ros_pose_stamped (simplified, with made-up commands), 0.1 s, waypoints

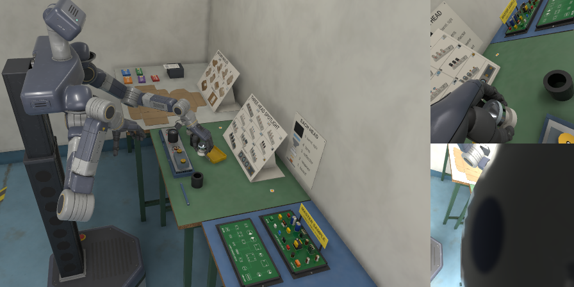R 211 -232 367, 0 0 -100, 68 73 1, 96, tips 15 -12 123, 21 106 124, 4 106 125, -13 107 122, -28 104 102. L 578 1 111, 1 -1 -100, -79 61 -1, 33, tips 15 -23 124, 21 -71 126, 4 -72 126, -12 -65 122, -28 -67 109. Base. Camera 161 -1283 1106, 29 77 -57, 95 -31 7
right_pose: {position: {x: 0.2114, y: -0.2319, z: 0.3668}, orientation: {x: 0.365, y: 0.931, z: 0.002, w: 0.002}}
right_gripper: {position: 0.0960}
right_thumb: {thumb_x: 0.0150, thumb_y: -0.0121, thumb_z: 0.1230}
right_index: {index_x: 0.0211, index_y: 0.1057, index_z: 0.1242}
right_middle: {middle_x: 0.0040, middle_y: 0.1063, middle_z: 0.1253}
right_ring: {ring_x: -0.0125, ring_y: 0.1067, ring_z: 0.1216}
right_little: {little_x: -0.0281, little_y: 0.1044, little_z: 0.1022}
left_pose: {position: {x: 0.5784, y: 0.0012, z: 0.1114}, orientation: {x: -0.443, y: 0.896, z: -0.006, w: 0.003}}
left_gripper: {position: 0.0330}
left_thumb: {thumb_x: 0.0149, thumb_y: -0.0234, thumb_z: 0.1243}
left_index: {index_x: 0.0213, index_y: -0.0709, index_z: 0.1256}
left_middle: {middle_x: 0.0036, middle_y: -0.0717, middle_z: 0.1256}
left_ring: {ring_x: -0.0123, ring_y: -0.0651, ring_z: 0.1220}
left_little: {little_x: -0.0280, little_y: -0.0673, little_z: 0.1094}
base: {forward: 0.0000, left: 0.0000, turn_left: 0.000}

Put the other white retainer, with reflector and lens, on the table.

right_pose: {position: {x: 0.2107, y: -0.2314, z: 0.3670}, orientation: {x: 0.367, y: 0.930, z: 0.004, w: 0.002}}
right_thumb: {thumb_x: 0.0149, thumb_y: -0.0120, thumb_z: 0.1231}
right_index: {index_x: 0.0211, index_y: 0.1056, index_z: 0.1243}
right_ring: {ring_x: -0.0126, ring_y: 0.1067, ring_z: 0.1216}
left_pose: {position: {x: 0.5881, y: -0.0127, z: 0.1001}, orientation: {x: -0.418, y: 0.908, z: -0.010, w: 0.004}}
left_gripper: {position: 0.0189}
left_thumb: {thumb_x: 0.0158, thumb_y: -0.0347, thumb_z: 0.1223}
left_index: {index_x: 0.0212, index_y: -0.0639, index_z: 0.1245}
left_middle: {middle_x: 0.0038, middle_y: -0.0675, middle_z: 0.1250}
left_little: {little_x: -0.0279, little_y: -0.0671, little_z: 0.1094}
base: {forward: -0.0004, left: 0.0000, turn_left: 0.000}
